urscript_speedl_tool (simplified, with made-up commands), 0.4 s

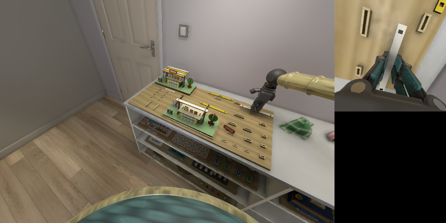R 583 570 617, 0 100 0, 54 0 84, 18. Base. Head 9 44. Camera 630, 0 69 72, 100 0 0

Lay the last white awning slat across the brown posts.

speedl(in_tool([0.071, -0.050, -0.188, 0.00, 0.00, 0.00]), a=5)
rq_move(237)
set_base([0.000, 0.000, 0.000])
set_head([0.00, 0.00])
